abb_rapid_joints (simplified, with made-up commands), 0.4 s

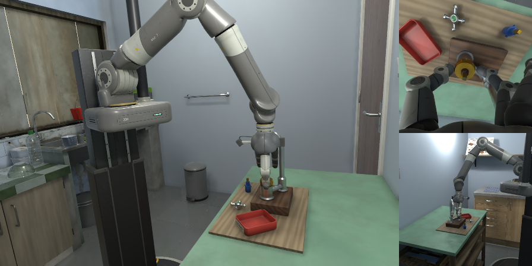R joints -23 53 21 104 -44 34 -65, 467 340 119, 0 0 -100, -55 83 0, 49, tips 0 -37 176, 30 123 158, 0 35 178, -30 121 160. Torso joints 892. Base. Camera 980 -363 473, -77 61 -20, 63 77 -8
MoveAbsJ [-23.1,52.9,20.8,104.0,-44.2,34.2,-64.8], v10, fine, tool0;
g_MoveTo 48.8;
Set_thumb [0.0,-37.2,175.6];
Set_index [30.3,122.6,158.4];
Set_middle [0.0,34.9,177.8];
Set_ring [-30.3,121.1,160.2];
Set_torso [891.9];
Set_base [0.0,0.0,0.0];

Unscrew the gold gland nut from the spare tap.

MoveAbsJ [-23.0,53.0,20.9,104.0,-44.4,34.3,-65.1], v10, fine, tool0;
g_MoveTo 42.2;
Set_thumb [0.0,-33.3,175.6];
Set_index [30.3,123.7,157.4];
Set_middle [0.0,30.9,177.8];
Set_ring [-30.3,124.3,157.1];
Set_base [0.1,0.0,0.0];
